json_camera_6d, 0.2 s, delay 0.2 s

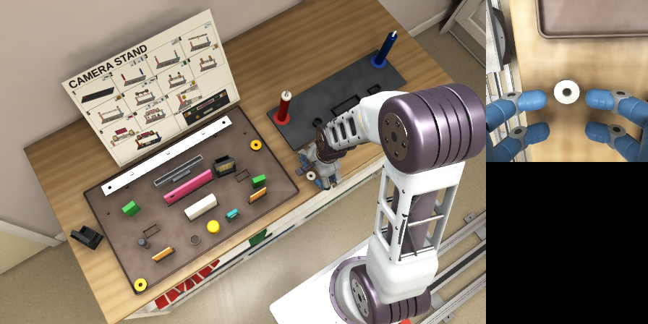R 214 29 1143, -1 34 94, -54 -79 29, 35, tips 19 -26 130, 18 25 131, -18 26 130, -18 -26 131. Camera 1097, 0 -34 -94
{"arm": {"position": [0.214, 0.029, 1.143], "rotation": [-0.840, 0.507, -0.192, -0.542, -0.790, 0.286], "gripper": 0.035, "thumb": [0.019, -0.026, 0.130], "index": [0.018, 0.025, 0.131], "middle": [-0.018, 0.026, 0.130], "ring": [-0.018, -0.026, 0.131]}}

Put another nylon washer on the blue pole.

{"arm": {"position": [0.216, 0.035, 1.160], "rotation": [-0.840, 0.509, -0.189, -0.543, -0.790, 0.285], "gripper": 0.036, "thumb": [0.019, -0.025, 0.130], "index": [0.018, 0.026, 0.131], "middle": [-0.018, 0.026, 0.130], "ring": [-0.018, -0.026, 0.130]}}
